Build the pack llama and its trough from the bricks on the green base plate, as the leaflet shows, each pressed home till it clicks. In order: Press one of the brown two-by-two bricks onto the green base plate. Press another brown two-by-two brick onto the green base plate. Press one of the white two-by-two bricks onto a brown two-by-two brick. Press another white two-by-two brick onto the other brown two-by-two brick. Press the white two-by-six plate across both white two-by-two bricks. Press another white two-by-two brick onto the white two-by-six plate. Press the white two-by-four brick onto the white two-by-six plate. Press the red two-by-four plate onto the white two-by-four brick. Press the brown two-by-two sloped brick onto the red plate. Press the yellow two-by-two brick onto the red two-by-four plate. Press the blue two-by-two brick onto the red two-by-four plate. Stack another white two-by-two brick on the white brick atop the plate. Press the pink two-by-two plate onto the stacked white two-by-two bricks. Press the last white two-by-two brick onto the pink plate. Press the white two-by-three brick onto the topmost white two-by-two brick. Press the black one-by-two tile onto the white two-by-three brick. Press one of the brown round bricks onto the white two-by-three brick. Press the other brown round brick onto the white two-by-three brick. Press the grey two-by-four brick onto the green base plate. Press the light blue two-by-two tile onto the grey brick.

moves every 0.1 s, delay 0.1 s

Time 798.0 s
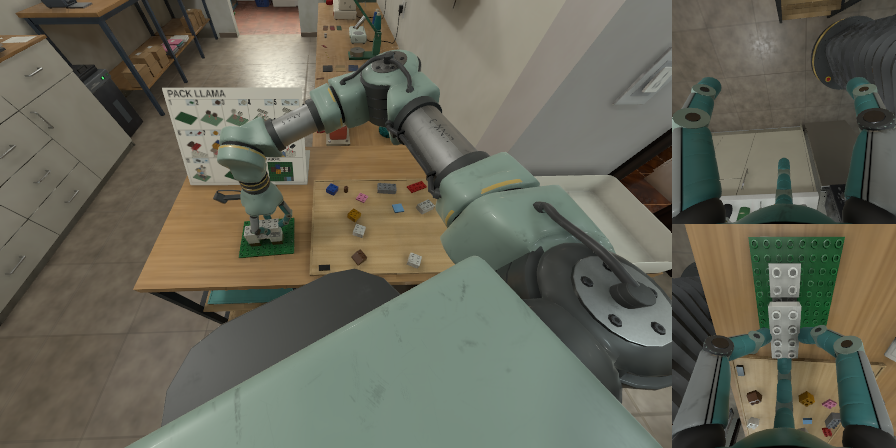C556 R456626333498600500542501591031t500477646i522513646m481512645e523547348 L369568240500600500589500545142t500582647i571459647m429459647e373517171 E473556

R500512499
R499508499
R499504499
R500502499
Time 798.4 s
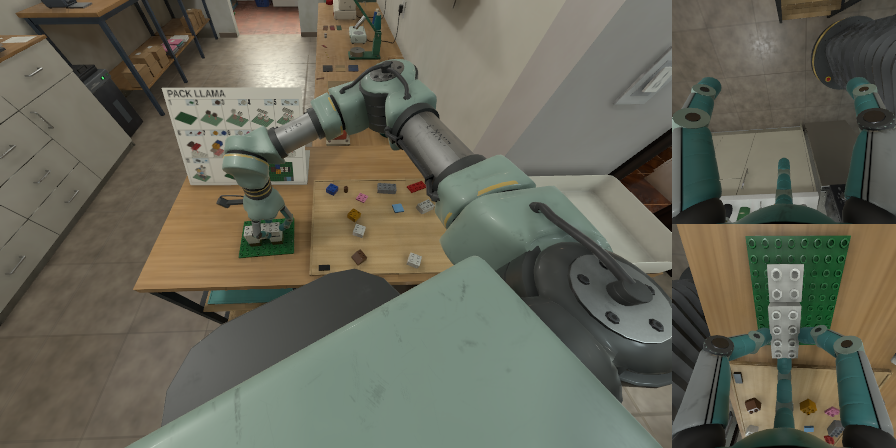C556 R455630333497600500542501591031t500477646i522513646m481512645e523549348 L369568240500600500589500545142t500582647i571459647m429459647e373517170 E473556

R501502499
hold
R501501500
R501502500
